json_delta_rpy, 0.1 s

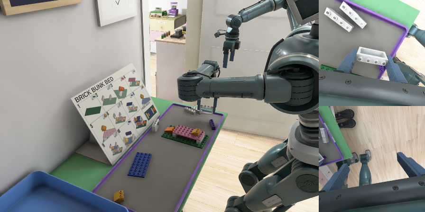R 380 -276 229, 0 0 -100, 0 -100 0, 110. L 388 -10 77, 0 -2 -100, -98 -21 1, 62. Base. Camera 54 998 675, 45 -75 -49, -86 -51 -1

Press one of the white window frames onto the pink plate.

{"left": {"position": {"x": -1.6, "y": 5.5, "z": 2.6}, "rotation": {"roll": -0.2, "pitch": 0.1, "yaw": -3.9}, "grip": 0.47}}
